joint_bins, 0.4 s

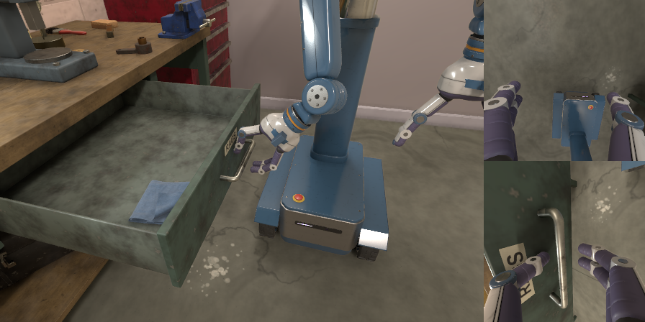R joints 79 -19 50 126 59 149, 553 -201 674, 2 -67 -74, -2 74 -67, 43, tips 0 -31 145, 12 29 146, -12 29 146. L joints 114 -7 84 6 -26 92, 590 175 799, 5 -1 -100, 1 -100 1, 126, tips 0 75 145, 12 -74 147, -12 -74 147. Torso joints 743. Camera 1103 -30 1085, -76 -26 -59, -30 95 -3

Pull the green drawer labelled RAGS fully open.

144 123 147 137 120 129 90 128 128 128 128 128 128 128 128 128 128 128 128 128 128 128 255 128 128 128 128 128 128 128 128 128 128
